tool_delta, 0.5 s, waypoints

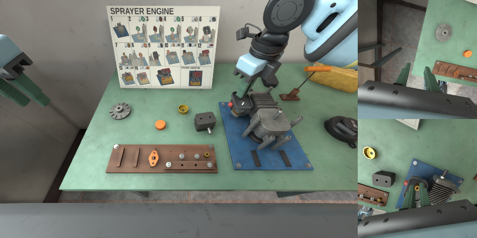R 197 283 305, 0 100 0, 82 0 57, 12. L -319 209 201, 0 100 0, 100 0 0, 36. Base. Head 0 54. Camera 397, 0 81 58, 100 0 0

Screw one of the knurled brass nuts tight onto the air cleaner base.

R502500499500501604488 L500500500500501500500 B500500500 E502498
